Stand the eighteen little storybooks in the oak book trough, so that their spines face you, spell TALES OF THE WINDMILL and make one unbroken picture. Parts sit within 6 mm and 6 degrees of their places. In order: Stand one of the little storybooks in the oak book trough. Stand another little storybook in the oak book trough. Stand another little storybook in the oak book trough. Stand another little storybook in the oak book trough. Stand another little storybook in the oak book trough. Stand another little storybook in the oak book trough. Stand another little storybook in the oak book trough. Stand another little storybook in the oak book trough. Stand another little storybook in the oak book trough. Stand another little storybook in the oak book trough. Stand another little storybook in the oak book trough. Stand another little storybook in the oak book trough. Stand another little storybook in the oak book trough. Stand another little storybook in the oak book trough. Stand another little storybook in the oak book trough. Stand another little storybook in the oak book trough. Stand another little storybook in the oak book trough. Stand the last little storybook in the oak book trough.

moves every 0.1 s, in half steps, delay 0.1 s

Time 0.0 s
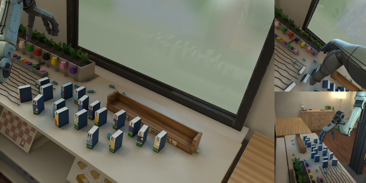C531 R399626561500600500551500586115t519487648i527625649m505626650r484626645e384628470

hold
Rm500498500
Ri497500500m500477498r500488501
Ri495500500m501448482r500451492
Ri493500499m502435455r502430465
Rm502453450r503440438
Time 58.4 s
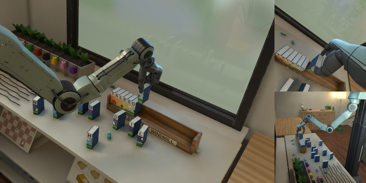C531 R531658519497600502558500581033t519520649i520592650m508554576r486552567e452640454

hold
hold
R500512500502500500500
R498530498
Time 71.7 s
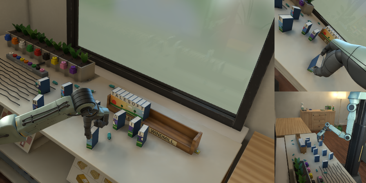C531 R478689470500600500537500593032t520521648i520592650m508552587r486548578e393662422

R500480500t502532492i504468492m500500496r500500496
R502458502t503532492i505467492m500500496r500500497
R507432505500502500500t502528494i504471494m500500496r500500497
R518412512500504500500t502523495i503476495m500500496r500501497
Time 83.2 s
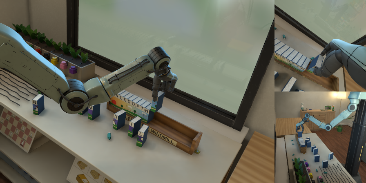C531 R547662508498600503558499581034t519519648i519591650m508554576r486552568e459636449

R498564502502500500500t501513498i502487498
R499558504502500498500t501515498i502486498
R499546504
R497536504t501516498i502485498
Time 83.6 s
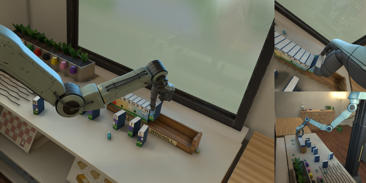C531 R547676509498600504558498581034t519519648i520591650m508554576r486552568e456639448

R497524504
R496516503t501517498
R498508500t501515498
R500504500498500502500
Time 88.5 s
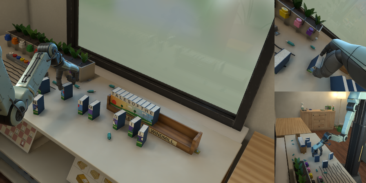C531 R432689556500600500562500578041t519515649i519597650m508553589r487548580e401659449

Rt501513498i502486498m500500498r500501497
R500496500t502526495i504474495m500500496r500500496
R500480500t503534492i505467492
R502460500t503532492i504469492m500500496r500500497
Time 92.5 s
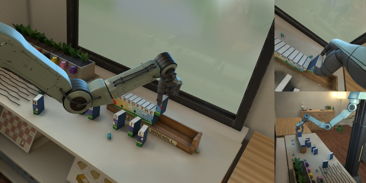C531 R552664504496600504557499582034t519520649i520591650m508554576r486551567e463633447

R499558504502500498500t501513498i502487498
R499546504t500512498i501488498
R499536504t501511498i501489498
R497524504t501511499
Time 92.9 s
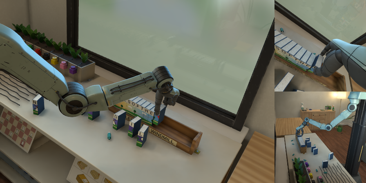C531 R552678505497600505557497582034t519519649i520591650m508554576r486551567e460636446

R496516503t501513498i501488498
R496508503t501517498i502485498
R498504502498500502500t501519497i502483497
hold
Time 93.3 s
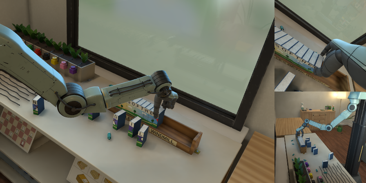C531 R551681506497600505557498582034t520519649i520591650m508554576r486551567e460637446

Rt501517497
Rt501517498i502484498
hold
Rt501512499i502488499
R498500500498500498500t500504499i500496499
R496502501t500499500i500500499
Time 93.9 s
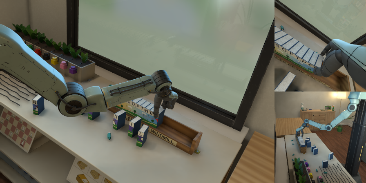C531 R551681506496600504557499582034t519520649i520591650m508554576r486551567e460637446

R496500501500500498500
Rt500499500i500501500
R500490500
R500478500t500497500i500503501
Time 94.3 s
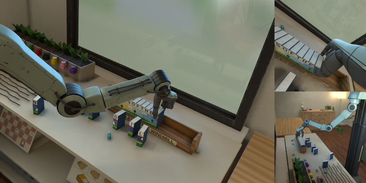C531 R551681506498600504557498582037t519517649i519593650m508554576r486551567e459637446

R496456501t500494500i500507500m500499504r500499503
R486440504t500491500i500510500m500499507r500497507
R453450512498498500500t500492500i500509500m500500507r500497508
R418472519498494500500m500500507r500498508
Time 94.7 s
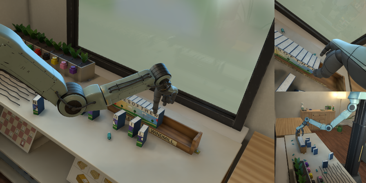C531 R549673506498600504557498582045t519512649i519600650m508553579r486550570e459637447

R400488525498494500500m500500507r500500505
R397498526498494500500r500500503
R397506526498494500500m500500503r500500502
R398508526500492502500
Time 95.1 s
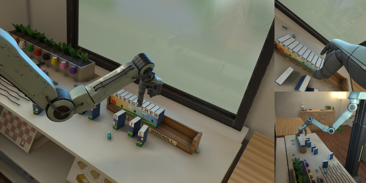C531 R530668511499600502554499584053t519507649i519605650m508553588r486548578e447646447

R398510526500492502500m500500501
R398512526498494500500
R398514526498494500500
R398516526498492500500
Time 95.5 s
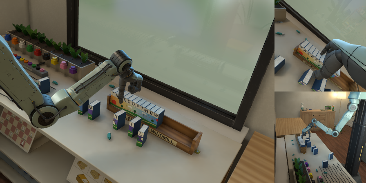C531 R507670517500600502550499587053t519507649i519605650m508553589r487548580e432653446

R400518523498492502500
R400518523500494502500
R400520525500494500500
R402522525498492500500
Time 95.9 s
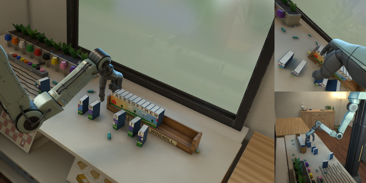C531 R485674522500600501546499589053t519507649i519605650m508553589r487548580e419658443

R406524523
R414526522500496500500
R434522517500496500500
R455516510
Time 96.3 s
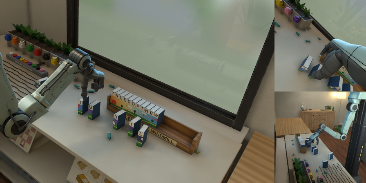C531 R464679527501600500542500591053t519507649i519605650m508553589r487548580e408661437

R478508505
hold
hold
hold
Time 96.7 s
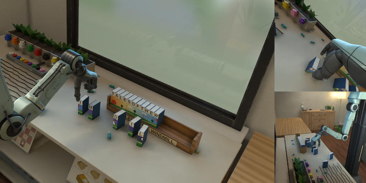C531 R458681528500600500541500591053t519507649i519605650m508553589r487548580e405661436

R500522502500498500500t500502500
R500542502t500506500i500496500
R500540500t500509500i500493500
R500524500t500511500i500490500
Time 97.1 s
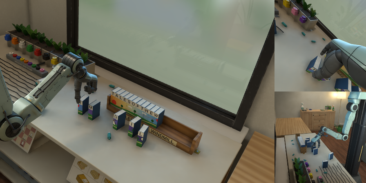C531 R458687528500600500540500592048t519510649i519603650m508553589r487548580e404661434

Rt500510500i500489500
R500502500t501504500i501497500
Rt501515498i502486498m500500497r500501497
R500496500t502528494i503474494m500499496r500500496
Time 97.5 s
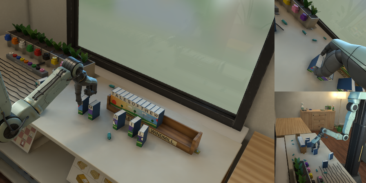C531 R458689528500600500540500592035t520519649i520594650m508553589r487548580e404662433

R500480500t502535491i504466491
R500458500t503533492i504468492m500500496r500500497
R500432500m500500496r500500497
R504410499t503528494i504472494m500500496r500500497
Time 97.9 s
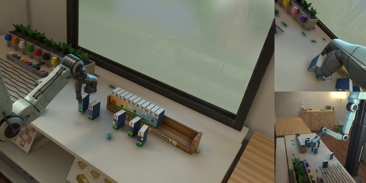C531 R458685528500600500540500592031t519522648i519592650m508552585r487548575e404661434

R518404496500502502500t502523496i503477496m500500496r500501497
R537410489500504502500t501519497i502481497m500500496r500501497
R566432481t501516498i502484498m500500496r500501497
R590454476500504500500t501514498i502486498m500501497r500501497
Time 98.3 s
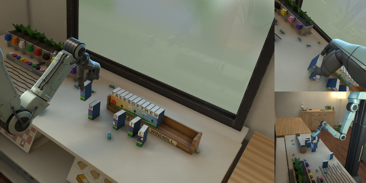C531 R464663527500600501542499591032t519521649i519592650m508552579r486549571e415658445

R599470473500506502500t501513498i501488498m500501498
R603478470500506502500t501512498m500502498r500501498
R603482470500506500500t501513498i501487498r500502498
R601486472500508498500t501516497i502484498
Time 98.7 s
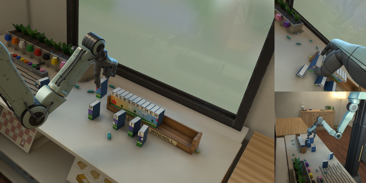C531 R483658521499600501545500589033t519521649i519593650m508554576r486550568e425655448

R603490470500508498500t501519497i502481498
R603492470500508500500
R603494470500506500500
R603496472500506500500t501517497i503483497
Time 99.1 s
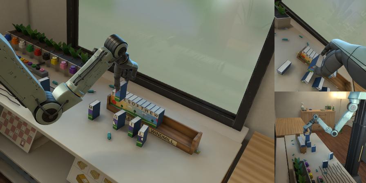C531 R506655515498600501550500587033t519521649i519593650m508554575r486552567e438650449

R603496472500508498500t501514498i503486498
R601498470500508498500t501511498i502489498
R601502470502506498500
R601504472502506498500t501513498i501486498
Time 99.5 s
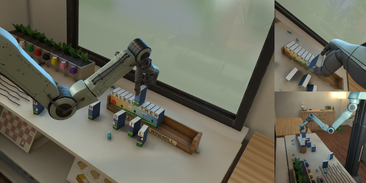C531 R529655509498600501554501584033t519521649i520593650m508554575r486552567e452642449

R599506473500506498500t501519497i502482497
R591508474500504498500t501523496i502478496
R572508480
R549506487502502498500
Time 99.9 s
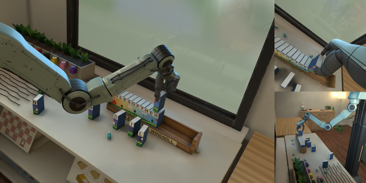C531 R551657502497600501557501582033t519521648i520593650m508554575r486552567e464632447

R524502495t502521496i503479496
R504500499500502498500t502519497i503481497
R498500502t502518497i503482497
Rt501517497i502483497
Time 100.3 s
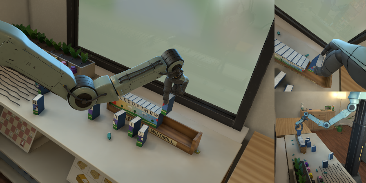C531 R557657500498600502558500582033t519521649i519592650m508554575r486552567e468629447

R498502500
R498514498t501518497i502482497
R498530498
R496550501
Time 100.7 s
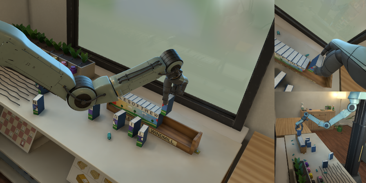C531 R557659501498600502558500582033t519521649i519592650m508554575r486552567e468629447

R496564503502500500500
R498566502
R500558502
R499546504502500498500
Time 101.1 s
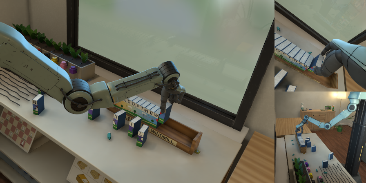C531 R557673501498600502558499582033t519521649i519592650m508554575r486552567e464633445

R497536506
R497524504
R496514503500500500500
R498508502
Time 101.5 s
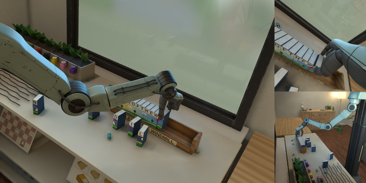C531 R556680502498600503558499582033t519521649i519592650m508554575r486552567e463634445

R500504502498500502500
hold
R500500500
hold
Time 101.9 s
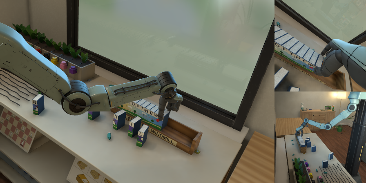C531 R556681502497600502558500582033t519521649i519592650m508554575r486552567e463634446

hold
R498500500498500498500t501514498i502487498
R498500500497500496500t500505500i500496500
Rt500499500i500501500
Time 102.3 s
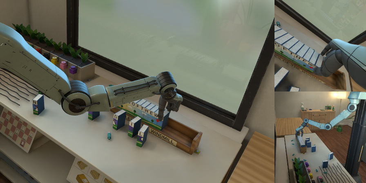C531 R556682502498600501558500582033t519521649i520593650m508554575r486552567e463634446

R498498500
R498490500t500499500
R498478500i500501500
R492456501t500497500i500503500
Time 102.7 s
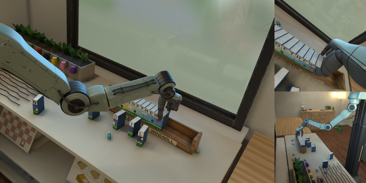C531 R556681502499600501558500582036t519519649i519595650m508554575r486552567e462635446

R480440503500498500500t500492500i500507500m500499504r500498504
R448452505500496500500t500490500i500509500m500498508r500497507
R416474509498494500500t500491500i500508500m500498509r500497509
R397488514498494500500i500504500m500499509r500498507
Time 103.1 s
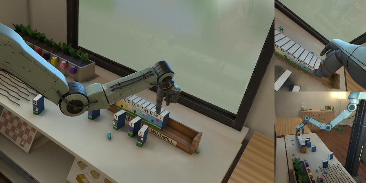C531 R550670503499600501557499582046t519513649i519601650m508553579r487550571e460637446

R391494514498494500500r500499505
R387500513498492500500m500500504r500500503
R387502515500492500500r500500502
R389504515500492500500
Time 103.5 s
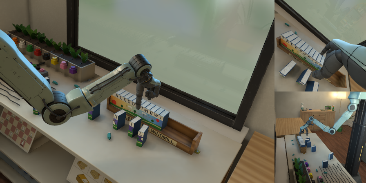C531 R527668505501600500553499585052t519508649i519605650m508552588r487548578e444648445

R389506513498492500500r500500501
R389506513498490500500
R389506515498490500500
R389508515498490500500
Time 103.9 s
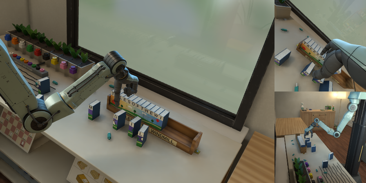C531 R503669508503600500547499588052t519507649i519605650m508552589r487548580e428656442

R389510515498490500500
R389510515498492500500
R389510513500492500500
R391510513500490500500
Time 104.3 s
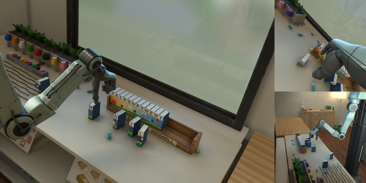C531 R479671511505600499542499591052t519507649i519605650m508552589r487548580e412660436

R391510514500490500500
R391510514498490500500
R391512513498492500500
R391514513500492500500
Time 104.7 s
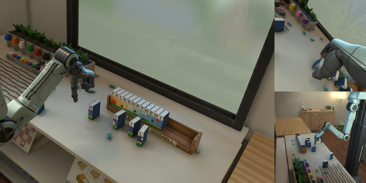C531 R451673514506600498534500594052t519507649i519605650m508552589r487548580e398662426

R393514512500492500500
R395514512500492500500
R397516514500492500500
R399518513500494500500
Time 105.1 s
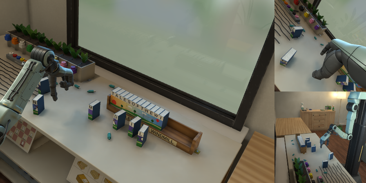C531 R428676517508600498529500596052t519507649i519605650m508552589r487548580e394662417

R401522513500494500500
R417520511500494500500
R441516508
R468512504
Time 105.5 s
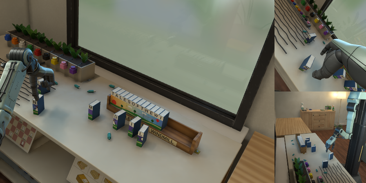C531 R408680519510600498525499597052t519507649i519605650m508552589r487548580e396662413

R490506501
hold
hold
R500522500500498500500t500502500i500497500
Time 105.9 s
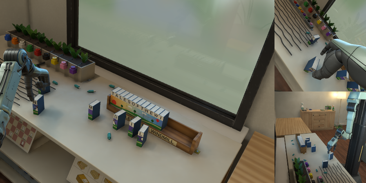C531 R405681520509600498525500597052t519507649i519605650m508552589r487548580e396662413

R500542500t500506500i500494500
R500538500t500509500i500491500
R500522500t500511500i500489500
R500510500t500510500i500495500
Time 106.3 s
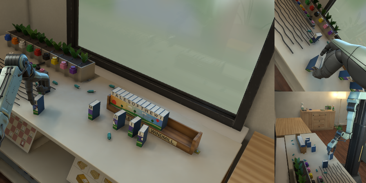C531 R405688520509600498524500597042t519514649i519598650m508552589r487548580e396661410

Rt500503500i500495500
R500500500t500498500i500499500
R500496500t501510498i502485498m500500499r500500498
R500480500t502525495i504473495m500500496r500500496
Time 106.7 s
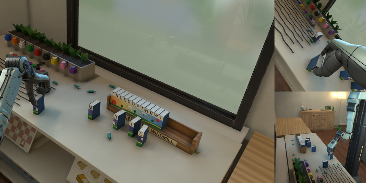C531 R405689520509600498524500597036t519518649i519593650m508552589r487548580e396661410

R504460499t503535492i505466491
R514438498t503532493i504469492m500500496r500500496
R530422496500502502500t502531493m500500496r500500497
R557430492500504502500t502527494i503474494m500500496r500500497
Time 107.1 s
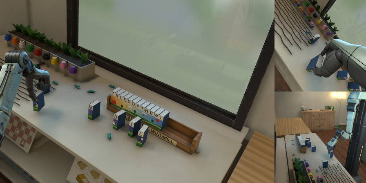C531 R407681519509600498524499597032t519520649i520590650m508552585r487548575e396662413

R583446487498506500500t502523496i503478496m500500496r500501497
R599460485498506500500t501519497i502481497m500500496r500501497
R603468486500506500500t501516498i502484498m500500496r500501497
R603476486500508498500t501513498i501486498r500501497
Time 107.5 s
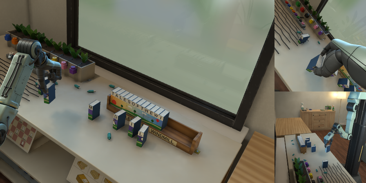C531 R426668517507600498528500596033t519520648i519591650m508552579r486549571e396662424

R603480484500508498500t501511499i501488498m500501498
R605482484500508498500t501510499i501490499r500501498
R605484486500508498500t500509499m500502499r500502499
R605488486498508500500m500501499
